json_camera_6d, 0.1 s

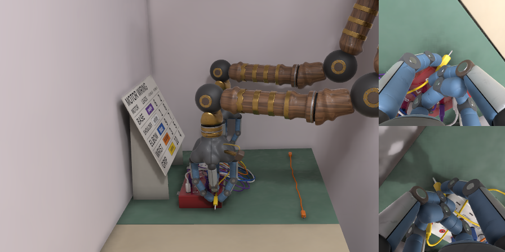R 132 73 1900, 6 97 25, -12 26 -96, 0, tips 0 17 152, 11 0 177, 0 -24 112, -17 0 180. L 74 198 1433, 7 97 25, -13 26 -96, 0, tips 0 -17 153, 14 0 179, 0 24 112, -13 0 178. Base. Camera 600, -6 -97 -25
{"right": {"position": [0.132, 0.073, 1.900], "rotation": [0.991, -0.028, -0.132, -0.121, 0.258, -0.959], "gripper": 0.000, "thumb": [0.000, 0.017, 0.152], "index": [0.011, 0.000, 0.177], "middle": [0.000, -0.024, 0.112], "ring": [-0.017, 0.000, 0.180]}, "left": {"position": [0.074, 0.198, 1.433], "rotation": [0.990, -0.032, -0.138, -0.125, 0.257, -0.958], "gripper": 0.000, "thumb": [0.000, -0.017, 0.153], "index": [0.014, 0.000, 0.179], "middle": [0.000, 0.024, 0.112], "ring": [-0.013, 0.000, 0.178]}, "base": [0.000, 0.000, 0.000]}

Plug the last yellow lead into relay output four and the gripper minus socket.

{"right": {"position": [0.131, 0.052, 1.890], "rotation": [0.990, -0.027, -0.141, -0.129, 0.258, -0.957], "gripper": 0.000, "thumb": [0.000, 0.020, 0.148], "index": [0.008, 0.000, 0.175], "middle": [0.000, -0.026, 0.113], "ring": [-0.013, 0.000, 0.179]}, "left": {"position": [0.074, 0.175, 1.432], "rotation": [0.992, -0.025, -0.127, -0.116, 0.264, -0.958], "gripper": 0.000, "thumb": [0.000, -0.020, 0.150], "index": [0.006, 0.000, 0.175], "middle": [0.000, 0.026, 0.113], "ring": [-0.006, -0.001, 0.175]}, "base": [0.000, 0.000, 0.000]}
